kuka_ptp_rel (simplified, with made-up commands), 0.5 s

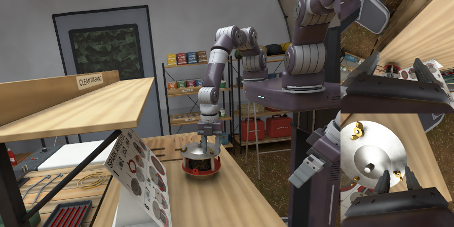R joints -45 48 29 69 0 33 -21, 386 133 918, 0 -1 -100, -91 41 0, 42. L joints 74 23 50 86 29 46 -159, 212 437 968, 24 -43 -87, 86 50 -1, 94. Torso joints 823. Base. Camera 554 886 1271, -2 -97 -23, -99 5 -10

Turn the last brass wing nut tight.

R: PTP_REL {A1 0.08, A2 -0.42, A3 0.19, A4 0.50, A5 0.74, A6 -0.73, A7 -64.78}
